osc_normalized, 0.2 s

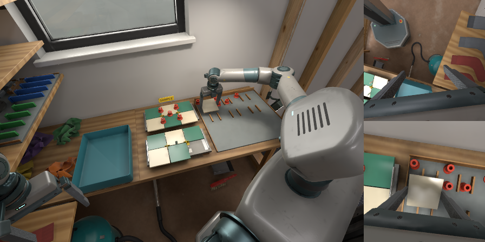R 683 -418 59, 17 -9 -98, -46 -89 0, 107. L 435 478 315, 0 0 -100, 0 100 0, 128. Base. Camera 88 289 817, 56 -43 -70, -65 -75 -6

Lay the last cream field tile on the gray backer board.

[-0.095, 0.108, 0.202, -0.025, 0.028, 0.114, -0.52, 0.000, 0.000, 0.000, 0.000, 0.000, 0.000, -1.00, 0.000, 0.000, 0.000]
